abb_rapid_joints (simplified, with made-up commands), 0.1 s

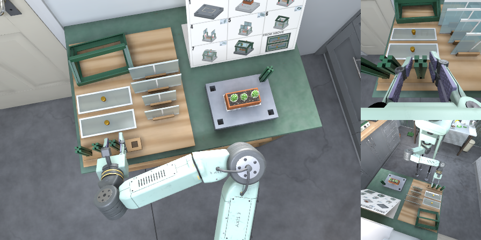R joints 21 109 -85 128 -121 93 103, 667 286 106, 75 9 -65, 11 -99 -1, 38. Torso joints 585. Base. Camera 519 84 1035, 22 -2 -98, -8 -100 1
MoveAbsJ [20.8,108.7,-84.7,128.5,-120.5,93.1,102.9], v10, fine, tool0;
g_MoveTo 38.0;
Set_torso [584.8];
Set_base [0.0,0.0,0.0];

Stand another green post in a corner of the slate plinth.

MoveAbsJ [20.9,108.6,-84.3,128.2,-119.9,93.0,102.6], v20, fine, tool0;
g_MoveTo 9.0;
